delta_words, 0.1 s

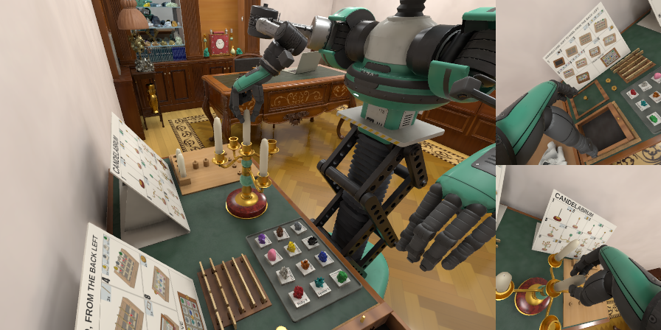R -3 258 658, -1 100 2, -100 -1 2, 13, tips 15 31 124, 24 59 126, 7 60 126, -10 43 56, -22 42 51. L 263 264 242, 0 100 -1, 91 0 40, 96, tips 15 12 123, 21 -106 124, 4 -106 125, -13 -107 122, -28 -104 102. Base. Camera 579, 0 53 85, 100 0 0

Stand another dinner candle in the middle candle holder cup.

R right 0 tipaway 0 close 13t500503499i500499499m500498499r500500500l501500500 L right 0 B500500500
